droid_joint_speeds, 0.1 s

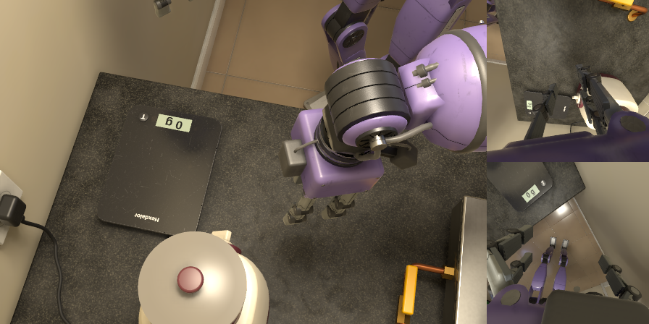R joints 75 37 -56 85 75 -98 58, 562 -45 204, 0 0 -100, 0 -100 0, 128. L joints 51 68 -36 85 78 -87 1, 569 378 190, 12 -6 -99, 38 93 -1, 43. Torso joints 552. Camera 780 558 934, -20 -33 -92, -84 54 -1

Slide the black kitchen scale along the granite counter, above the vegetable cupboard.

[0.00, 0.00, 0.00, 0.00, 0.00, 0.00, -0.01, 0.00, 0.03, -0.23, -0.08, 0.11, -0.21, 0.33, -0.69, 0.98, 0.000]
